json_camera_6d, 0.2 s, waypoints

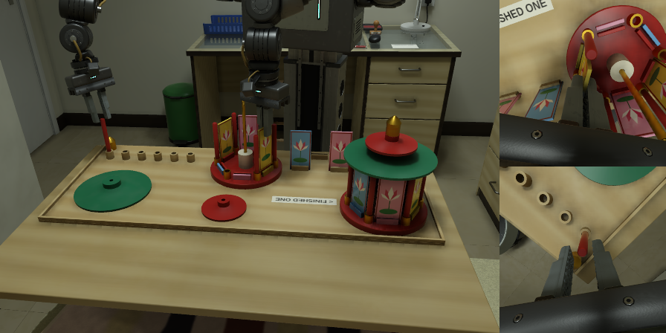R -400 -135 1206, 18 91 37, -69 38 -61, 24. L 38 -87 1081, 3 87 49, -79 -28 55, 3. Base. Camera 595, -4 -87 -49
{"right": {"position": [-0.400, -0.135, 1.206], "rotation": [0.698, 0.146, -0.701, -0.694, 0.378, -0.612], "gripper": 0.024}, "left": {"position": [0.038, -0.087, 1.081], "rotation": [-0.614, 0.405, -0.677, -0.788, -0.277, 0.549], "gripper": 0.003}, "base": [0.000, 0.000, 0.000]}

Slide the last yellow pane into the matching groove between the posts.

{"right": {"position": [-0.400, -0.131, 1.209], "rotation": [0.696, 0.140, -0.705, -0.696, 0.375, -0.613], "gripper": 0.024}, "left": {"position": [0.038, -0.083, 1.083], "rotation": [-0.614, 0.405, -0.677, -0.788, -0.277, 0.549], "gripper": 0.000}, "base": [0.000, 0.000, 0.000]}
